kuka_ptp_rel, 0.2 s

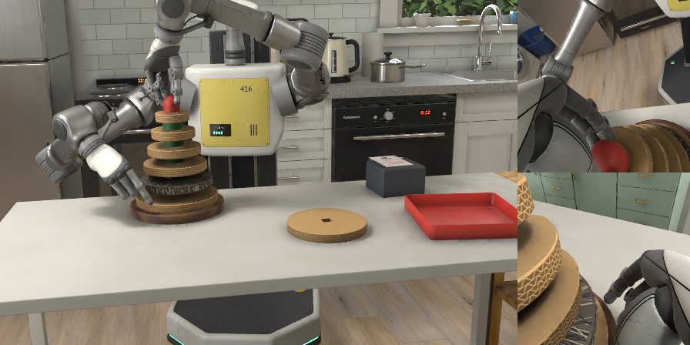R joints 43 49 -20 110 85 -76 34, 630 -163 841, -30 49 -82, 87 49 -2, 52, tips 11 4 134, 16 97 135, 7 47 81, -10 43 72. L joints 108 26 -56 74 125 -98 -54, 562 -95 1051, 17 15 -97, 70 67 22, 31, tips 15 -26 134, 25 -72 135, 7 -74 135, -11 -44 69. Torso joints 514. Base. Camera 1946 225 1240, -96 -8 -25, -8 100 -2

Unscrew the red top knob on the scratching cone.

R: GRIP(51.0)
L: PTP_REL {A1 0.08, A2 2.69, A3 -1.82, A4 4.36, A5 -1.86, A6 6.20, A7 13.15}
L: GRIP(15.6)
L: SET_thumb({thumb_x 0.3, thumb_y -1.6, thumb_z -0.2})
L: SET_index({index_x -0.7, index_y 2.7, index_z -0.5})
L: SET_middle({middle_x -0.5, middle_y 2.7, middle_z -0.8})
L: SET_ring({ring_x 0.0, ring_y -0.1, ring_z -2.5})
